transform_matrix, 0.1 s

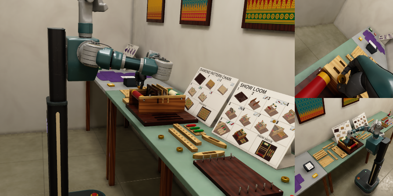R 415 160 943, -1 0 -100, -26 97 0, 12, tips 15 28 125, 16 65 126, 6 44 69, -10 42 62, -22 40 56. Base. Camera -182 -1612 1348, 33 91 -25, 94 -33 5
matrix: -0.967 -0.256 -0.005 0.415 -0.256 0.967 0.000 0.160 0.005 0.001 -1.000 0.943; gripper: 0.012; thumb: 0.015 0.028 0.125; index: 0.016 0.065 0.126; middle: 0.006 0.044 0.069; ring: -0.010 0.042 0.062; little: -0.022 0.040 0.056
base: 0.000 0.000 0.000

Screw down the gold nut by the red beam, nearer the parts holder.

matrix: -0.967 -0.255 -0.005 0.415 -0.255 0.967 -0.001 0.160 0.005 0.000 -1.000 0.942; gripper: 0.015; thumb: 0.017 0.025 0.124; index: 0.014 0.068 0.125; ring: -0.010 0.042 0.061; little: -0.022 0.040 0.055
